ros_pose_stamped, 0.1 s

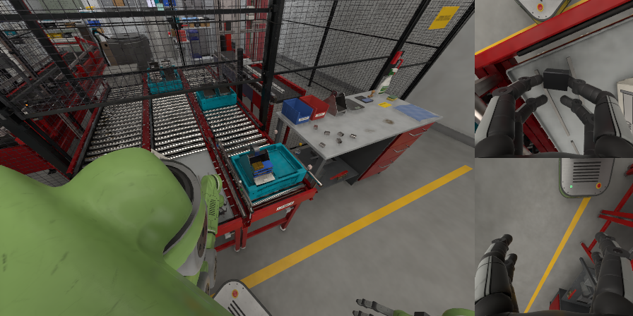R 355 -292 198, 0 0 -100, 0 100 0, 126, tips 18 -74 147, 18 74 147, -18 74 147, -18 -74 147. L 307 412 56, 0 0 -100, -67 74 0, 32, tips 18 23 146, 18 -25 146, -18 -18 145, -18 19 145. Base. Head 43 46. Camera 90 55 881, 51 48 -72, 68 -73 0
right_pose: {position: {x: 0.3548, y: -0.2916, z: 0.1979}, orientation: {x: 0.000, y: -1.000, z: 0.000, w: 0.001}}
right_gripper: {position: 0.1261}
right_thumb: {thumb_x: 0.0184, thumb_y: -0.0738, thumb_z: 0.1467}
right_index: {index_x: 0.0184, index_y: 0.0737, index_z: 0.1467}
right_middle: {middle_x: -0.0184, middle_y: 0.0737, middle_z: 0.1467}
right_ring: {ring_x: -0.0184, ring_y: -0.0737, ring_z: 0.1467}
left_pose: {position: {x: 0.3066, y: 0.4122, z: 0.0565}, orientation: {x: -0.358, y: 0.934, z: 0.002, w: 0.002}}
left_gripper: {position: 0.0318}
left_thumb: {thumb_x: 0.0183, thumb_y: 0.0229, thumb_z: 0.1456}
left_index: {index_x: 0.0184, index_y: -0.0249, index_z: 0.1461}
left_middle: {middle_x: -0.0184, middle_y: -0.0179, middle_z: 0.1447}
left_ring: {ring_x: -0.0184, ring_y: 0.0189, ring_z: 0.1445}
base: {forward: 0.0000, left: 0.0000, turn_left: 0.000}
head: {pan: 0.750, tilt: 0.799}

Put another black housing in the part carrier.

right_pose: {position: {x: 0.3550, y: -0.2915, z: 0.1979}, orientation: {x: 0.000, y: -1.000, z: 0.000, w: 0.001}}
left_pose: {position: {x: 0.3271, y: 0.4157, z: 0.0871}, orientation: {x: -0.321, y: 0.947, z: -0.004, w: -0.001}}
left_gripper: {position: 0.0166}
left_thumb: {thumb_x: 0.0183, thumb_y: 0.0196, thumb_z: 0.1447}
left_index: {index_x: 0.0184, index_y: -0.0179, index_z: 0.1452}
left_middle: {middle_x: -0.0184, middle_y: -0.0176, middle_z: 0.1446}
left_ring: {ring_x: -0.0184, ring_y: 0.0186, ring_z: 0.1444}
base: {forward: 0.0000, left: -0.0001, turn_left: 0.000}
